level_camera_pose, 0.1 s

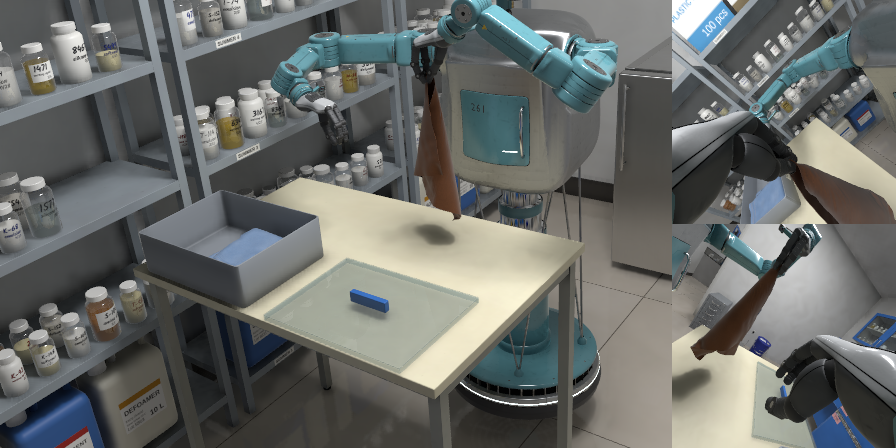R -75 682 1876, 29 91 -30, 48 -41 -78, 31, tips 15 24 124, 21 70 126, 4 70 125. L 154 527 1800, -14 98 15, 72 20 -66, 0, tips 14 -43 124, 22 -51 126, 4 -48 125. Base. Camera 953, -5 44 90, 99 12 0
R481671719529591470548459422031t500500500i500500500m500500500 L538632700486598515572520434000t500500500i500500500m500500500 B500500500

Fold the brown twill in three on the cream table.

R482672719530591471550459424031m500499500 L539632700486598515570520431000t505470485i497522489m501509495
